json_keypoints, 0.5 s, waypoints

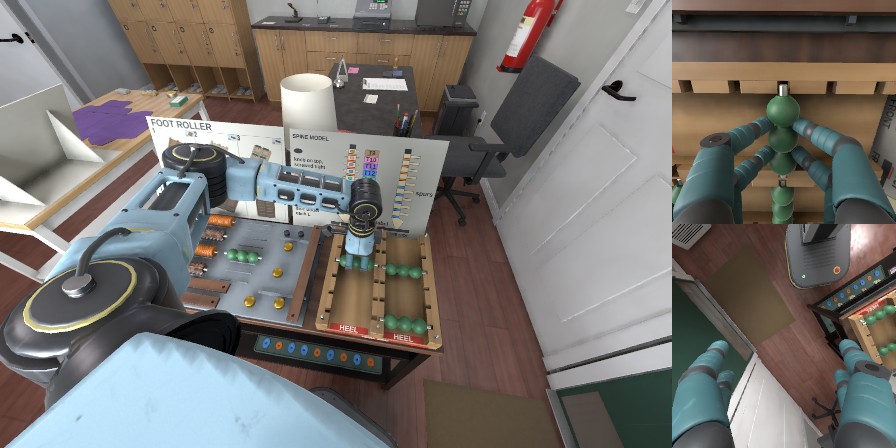R 316 -302 315, 0 0 -100, 16 99 0, 112, tips 19 -66 131, 19 66 131, -19 66 131, -19 -66 131. L 441 186 56, 0 0 -100, 91 40 0, 17, tips 18 16 130, 19 -18 130, -19 -18 131, -19 17 131. Base. Head 33 49. Camera 119 42 603, 55 36 -75, 55 -84 0
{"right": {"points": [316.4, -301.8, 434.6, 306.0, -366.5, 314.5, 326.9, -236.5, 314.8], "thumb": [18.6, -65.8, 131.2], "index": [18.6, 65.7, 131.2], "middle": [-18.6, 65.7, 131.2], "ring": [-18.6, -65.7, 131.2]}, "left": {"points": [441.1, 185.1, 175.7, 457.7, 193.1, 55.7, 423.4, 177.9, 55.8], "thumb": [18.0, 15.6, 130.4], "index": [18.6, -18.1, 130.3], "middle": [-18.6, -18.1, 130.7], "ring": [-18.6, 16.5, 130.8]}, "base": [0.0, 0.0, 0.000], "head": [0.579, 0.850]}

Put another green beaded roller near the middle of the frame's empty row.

{"right": {"points": [316.1, -301.7, 434.7, 305.7, -366.4, 314.5, 326.6, -236.4, 314.9]}, "left": {"points": [440.3, 185.2, 168.8, 450.7, 190.2, 48.8, 429.4, 180.8, 48.8], "thumb": [17.9, 13.2, 129.5], "index": [18.1, -13.5, 128.8], "middle": [-19.1, -14.1, 128.7], "ring": [-19.1, 12.0, 129.3]}, "base": [0.1, -0.1, 0.000]}
